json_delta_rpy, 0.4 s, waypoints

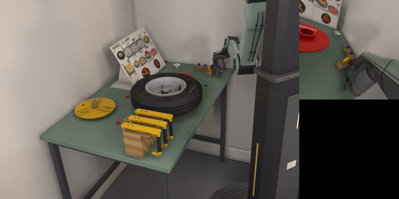R 652 -223 763, 0 1 -100, 99 -16 0, 16, tips 19 31 149, 20 81 150, 8 52 90, -13 48 79. Base. Camera -956 907 1647, 82 -33 -47, -42 -91 -8

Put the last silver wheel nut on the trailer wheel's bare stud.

{"arm": {"position": {"x": 0.4, "y": 1.7, "z": -4.8}, "rotation": {"roll": 0.0, "pitch": -0.1, "yaw": 0.0}, "grip": 0.03, "thumb": {"thumb_x": 0.1, "thumb_y": 9.4, "thumb_z": 0.0}, "index": {"index_x": 0.1, "index_y": -8.4, "index_z": 0.1}, "middle": {"middle_x": 0.0, "middle_y": -0.1, "middle_z": 0.0}, "ring": {"ring_x": 0.0, "ring_y": 0.1, "ring_z": -0.2}}}
